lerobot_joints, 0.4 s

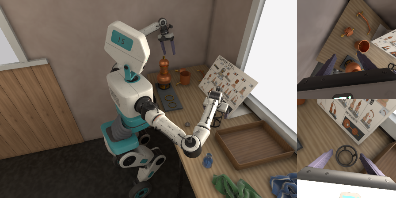R joints 77 85 -60 115 95 -76 4, 466 -363 86, 45 22 -87, 44 -90 0, 113. L joints 126 39 -103 60 -63 102 -132, 553 285 241, 13 -19 -97, 38 -89 23, 85. Torso joints 198. Base. Camera -290 -911 914, 35 70 -62, 87 -50 -6
{"right_j1.pos": 77.5, "right_j2.pos": 85.5, "right_j3.pos": -59.9, "right_j4.pos": 115.3, "right_j5.pos": 94.5, "right_j6.pos": -76.4, "right_j7.pos": 4.4, "right_grip.pos": 88, "left_j1.pos": 126.2, "left_j2.pos": 38.5, "left_j3.pos": -102.8, "left_j4.pos": 59.5, "left_j5.pos": -62.9, "left_j6.pos": 101.6, "left_j7.pos": -132.5, "left_grip.pos": 67, "t1.pos": 198.5, "forward.pos": 0.0, "left.pos": 0.0, "turn_left.pos": 0.0}

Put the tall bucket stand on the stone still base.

{"right_j1.pos": 77.5, "right_j2.pos": 85.5, "right_j3.pos": -59.9, "right_j4.pos": 115.3, "right_j5.pos": 94.5, "right_j6.pos": -76.4, "right_j7.pos": 4.4, "right_grip.pos": 53, "left_j1.pos": 126.2, "left_j2.pos": 38.6, "left_j3.pos": -102.8, "left_j4.pos": 59.6, "left_j5.pos": -62.9, "left_j6.pos": 101.6, "left_j7.pos": -132.5, "left_grip.pos": 67, "t1.pos": 198.5, "forward.pos": 0.0, "left.pos": 0.0, "turn_left.pos": 0.0}
